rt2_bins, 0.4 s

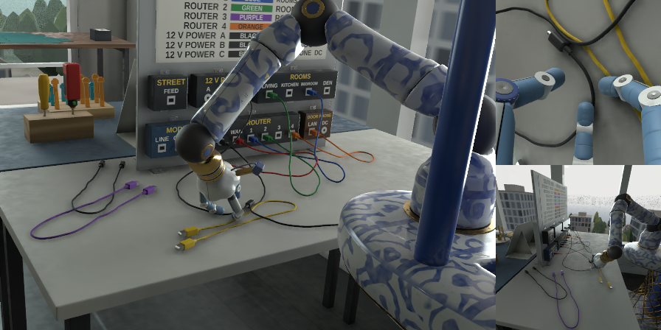R 437 255 829, 44 -54 -72, -45 56 -69, 37, tips 0 -23 147, 16 22 147, -21 21 148. Base. Camera -623 747 1315, 85 -42 -32, -42 -90 7

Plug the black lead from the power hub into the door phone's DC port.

0 132 110 128 128 127 124 181 128 128 128 129 123 128 130 123 128 128 128 128
